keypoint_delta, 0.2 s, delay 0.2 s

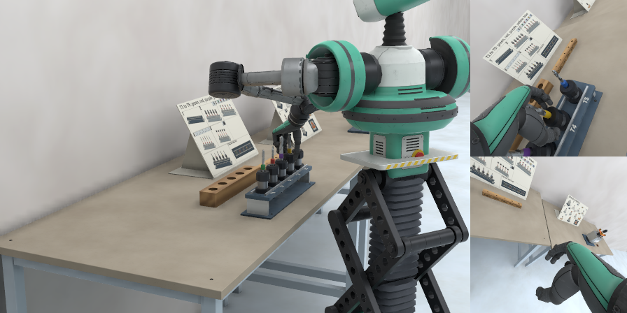R 667 412 2415, 0 100 -1, -54 0 84, 58, tips 15 10 124, 24 83 125, 6 83 125, -10 40 66, -22 40 59. L 182 541 2201, 2 100 0, 56 -1 -83, 47, tips 15 -16 125, 24 -78 126, 6 -78 125, -10 -40 66, -22 -39 60. Base. Camera 1473, 0 24 97, 100 0 0

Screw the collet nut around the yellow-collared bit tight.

R500500500502500497498500504t500500500i500500500m500500500r500500500l500500500 L500500501523501549472501449t500500500i500500500m500500500r500500499l500500500 B500500500
